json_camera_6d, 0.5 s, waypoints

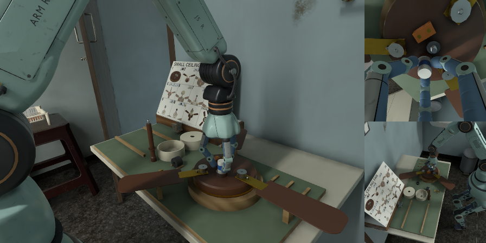R 108 115 616, 8 94 34, 93 5 -36, 24, tips 0 -21 146, 16 10 146, -18 10 147. Base. Camera 1198, -8 -93 -35
{"arm": {"position": [0.108, 0.115, 0.616], "rotation": [0.351, -0.350, 0.868, 0.933, 0.051, -0.357], "gripper": 0.024, "thumb": [0.000, -0.021, 0.146], "index": [0.016, 0.010, 0.146], "middle": [-0.018, 0.010, 0.147]}, "base": [0.000, 0.000, 0.000]}

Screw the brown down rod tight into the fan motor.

{"arm": {"position": [0.085, 0.061, 0.615], "rotation": [0.210, -0.348, 0.914, 0.975, 0.003, -0.223], "gripper": 0.031, "thumb": [0.000, -0.023, 0.146], "index": [0.021, 0.012, 0.147], "middle": [-0.021, 0.012, 0.147]}, "base": [0.000, 0.000, 0.000]}
